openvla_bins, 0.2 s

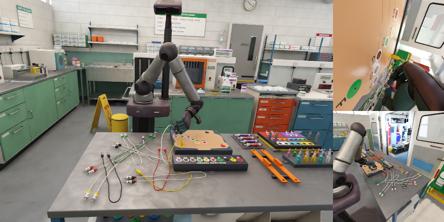R 35 112 1100, -88 48 -4, 25 38 -89, 0, tips 18 36 106, 19 57 108, 7 45 63, -10 43 56, -22 42 51. Base. Camera 506, 5 -95 -30

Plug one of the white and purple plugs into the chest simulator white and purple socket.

128 131 129 128 128 128 0 128 128 128 128 128 128 128 128 128 128 128 128 128 128 128 128 128 128
